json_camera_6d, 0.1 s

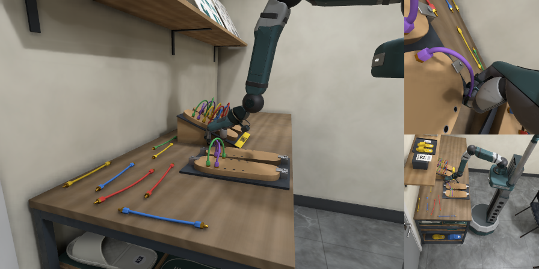R 51 44 971, -8 83 55, -97 -20 16, 4, tips 15 37 124, 23 54 125, 7 58 125. Base. Camera 307, 1 -97 -25
{"arm": {"position": [0.051, 0.044, 0.971], "rotation": [-0.243, 0.518, -0.820, -0.967, -0.198, 0.161], "gripper": 0.004, "thumb": [0.015, 0.037, 0.124], "index": [0.023, 0.054, 0.125], "middle": [0.007, 0.058, 0.125]}, "base": [0.000, 0.000, 0.000]}

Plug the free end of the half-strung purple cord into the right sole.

{"arm": {"position": [0.051, 0.043, 0.971], "rotation": [-0.243, 0.518, -0.820, -0.967, -0.198, 0.162], "gripper": 0.000, "thumb": [0.016, 0.045, 0.121], "index": [0.023, 0.050, 0.124], "middle": [0.006, 0.054, 0.123]}, "base": [0.000, 0.000, 0.000]}
